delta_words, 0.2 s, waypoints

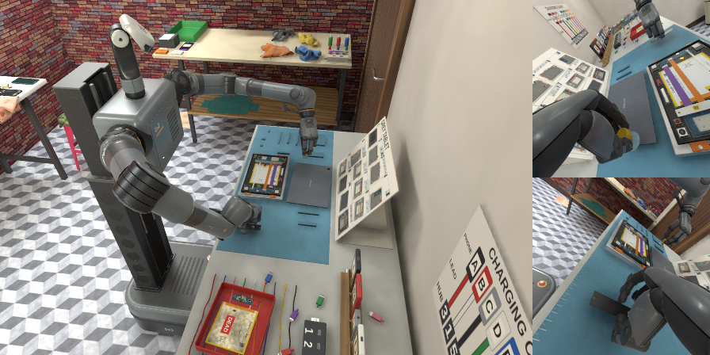R -76 928 812, 0 100 0, 34 0 94, 9, tips 17 28 108, 25 62 109, 6 44 63, -13 42 57. L 152 870 1182, -1 100 -4, -18 4 98, 14, tips 17 -29 123, 25 -59 125, 6 -59 125, -14 -43 56. Base. Camera 950, -1 65 76, 100 1 0

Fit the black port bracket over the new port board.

R right 1 up 6 away 3 close 9t501505498i500495498m500501500r500500500 L right 0 close 14t505466485i498521491m500515492r500500500 B500500500
